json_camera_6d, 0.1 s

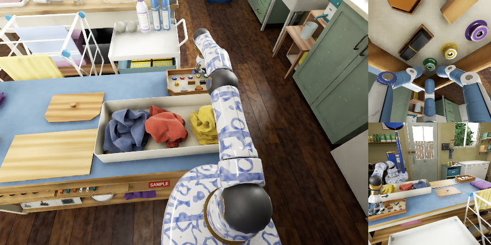R 129 -282 1004, 22 31 93, -37 -85 37, 23, tips 0 -23 147, 19 11 146, -11 7 146. Base. Camera 737, 0 -54 -84
{"arm": {"position": [0.129, -0.282, 1.004], "rotation": [-0.903, 0.424, 0.070, -0.371, -0.851, 0.371], "gripper": 0.023, "thumb": [0.000, -0.023, 0.147], "index": [0.019, 0.011, 0.146], "middle": [-0.011, 0.007, 0.146]}, "base": [0.000, 0.000, 0.000]}

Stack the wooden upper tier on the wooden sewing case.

{"arm": {"position": [0.129, -0.289, 0.995], "rotation": [-0.903, 0.424, 0.070, -0.371, -0.851, 0.371], "gripper": 0.029, "thumb": [0.000, -0.024, 0.147], "index": [0.021, 0.012, 0.146], "middle": [-0.021, 0.012, 0.146]}, "base": [0.000, 0.000, 0.000]}
